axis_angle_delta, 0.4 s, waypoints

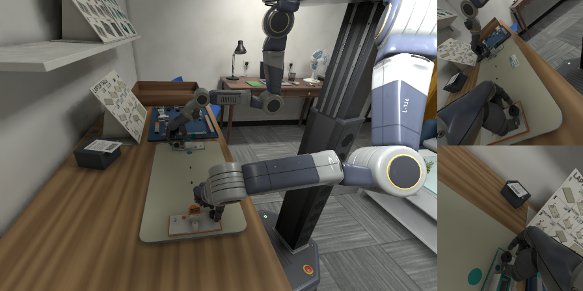R 450 -311 841, 0 0 -100, 95 -30 0, 17, tips 15 24 124, 15 71 126, 6 43 74, -10 40 65, -21 39 59. L 451 113 841, -1 0 -100, 13 99 0, 19, tips 15 -23 125, 15 -70 125, 7 -44 74, -10 -41 65, -22 -40 58. Base. Camera 630 470 1298, -39 -77 -51, -91 42 5

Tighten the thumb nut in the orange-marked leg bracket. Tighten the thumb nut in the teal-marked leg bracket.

right position: 0.1 0.0 0.3; rotation: 0.01 0.00 1.00 39.6; gripper: 1.8; thumb: 0.0 0.1 0.0; index: 0.0 -0.1 0.0; middle: 0.0 0.0 0.0; ring: 0.0 0.0 0.1; little: 0.0 0.0 0.1
left position: 0.1 -0.1 0.3; rotation: 0.00 0.00 1.00 32.5; gripper: 1.8; thumb: 0.0 0.0 0.0; index: 0.0 0.1 0.0; middle: 0.0 0.0 0.0; ring: 0.0 0.0 0.1; little: 0.0 0.0 0.0
base: 0.0 0.0 0.0
